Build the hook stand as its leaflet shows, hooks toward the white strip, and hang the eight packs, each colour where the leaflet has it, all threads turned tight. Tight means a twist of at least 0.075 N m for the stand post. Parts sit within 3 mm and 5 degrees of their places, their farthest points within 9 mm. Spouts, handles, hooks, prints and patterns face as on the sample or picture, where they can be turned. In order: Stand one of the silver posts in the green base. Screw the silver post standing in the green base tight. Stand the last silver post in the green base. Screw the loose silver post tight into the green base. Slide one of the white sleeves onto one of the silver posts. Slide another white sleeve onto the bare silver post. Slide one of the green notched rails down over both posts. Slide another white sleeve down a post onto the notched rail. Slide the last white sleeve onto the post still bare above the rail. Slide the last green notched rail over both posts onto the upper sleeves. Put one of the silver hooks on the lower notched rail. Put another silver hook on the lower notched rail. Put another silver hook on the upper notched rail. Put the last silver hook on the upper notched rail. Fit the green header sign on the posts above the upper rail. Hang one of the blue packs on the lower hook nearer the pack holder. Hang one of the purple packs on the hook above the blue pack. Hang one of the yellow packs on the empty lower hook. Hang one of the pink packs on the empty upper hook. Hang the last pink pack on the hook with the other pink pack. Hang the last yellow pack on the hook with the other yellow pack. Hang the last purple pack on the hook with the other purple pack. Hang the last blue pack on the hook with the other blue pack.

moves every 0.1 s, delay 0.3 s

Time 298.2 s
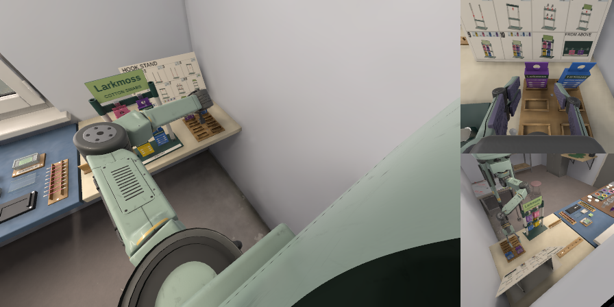C551 R444624427458564564583500555063e425568311

R492513511
R492513512500501500500
R493511511
R494509509
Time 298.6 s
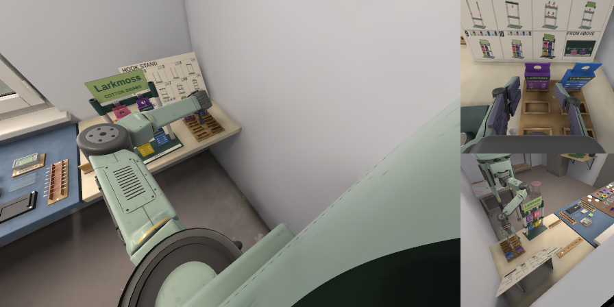C551 R443626429458564564583500555062e426569312

R496505505
hold
hold
R500500500500500500489
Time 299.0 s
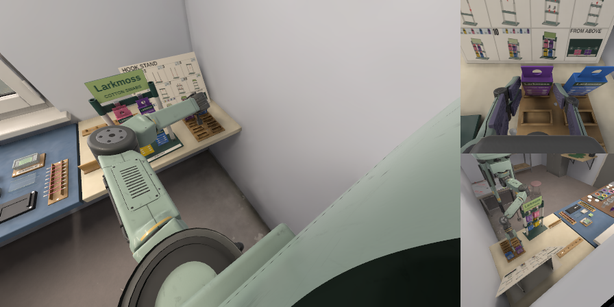C551 R440631433458564564584500555060e427572314

R500500500
hold
hold
hold
hold
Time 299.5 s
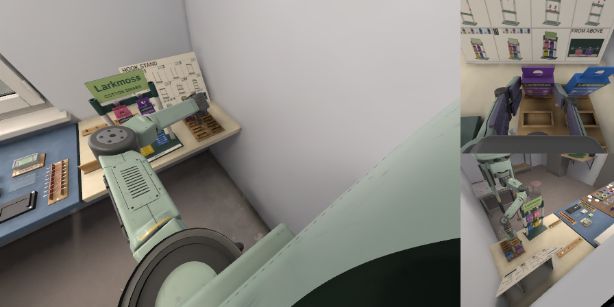C551 R439631433458564564584500555056e427573314

R500490500
R501480498
R501475490
R502476480500499500500
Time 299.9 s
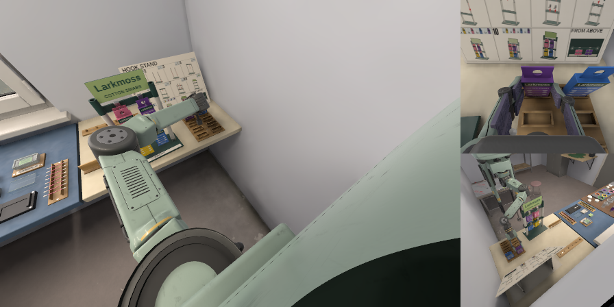C551 R440631433458564564584500555051e427573314

R505475468
R507475457500498500500
R507475451e479481471
R506476450500498500500
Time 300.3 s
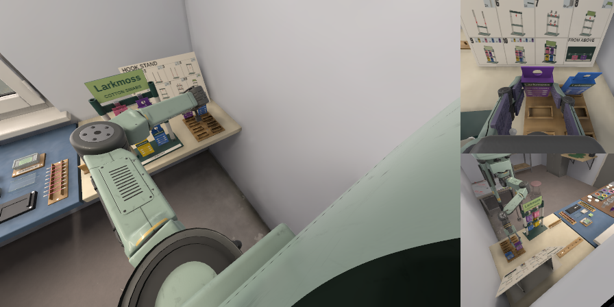C551 R440620427458564564583500555051e425567310

R503477451
R500476451500498500500
R495475450
R490474450499498500500
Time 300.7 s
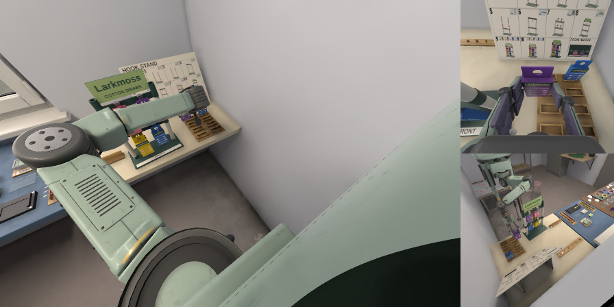C551 R443610406456564563582500557051e416558298

R485475453e486485456
R481475454499498500500
R476477457e487492449
R475478461e486508453
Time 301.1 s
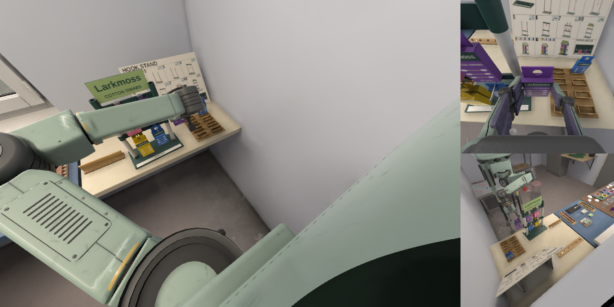C551 R441599386455564562581500559051e410549283

R477483472500499499500e489514464
R480488483e494508474
R486493494499499500500e498501488
R492498501
